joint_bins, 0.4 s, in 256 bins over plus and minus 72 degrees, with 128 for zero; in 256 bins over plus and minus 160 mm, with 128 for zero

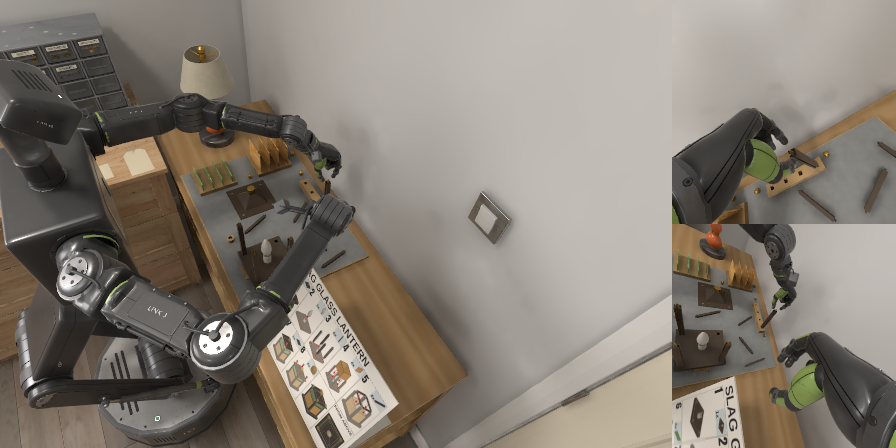R joints 113 60 -102 91 -65 62 159, 523 -261 343, 0 1 -100, 65 76 1, 41, tips 15 19 124, 24 75 126, 6 75 125, -10 41 65, -22 39 59. L joints 84 7 -83 51 57 -62 51, 690 16 207, 0 -8 -100, -100 1 0, 13, tips 15 -27 124, 15 -67 125, 6 -44 74, -10 -40 66, -22 -39 59. Torso joints 432. Base. Camera 192 -756 1130, 36 51 -78, 86 -50 8

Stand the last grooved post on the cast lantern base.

128 128 128 128 128 128 128 110 128 128 128 128 128 128 128 128 128 128 128 128 128 128 128 122 126 127 124 124 134 129 36 128 128 128 128 128 128 128 128 128 128 128 128 128 128 128 128 128 128 128
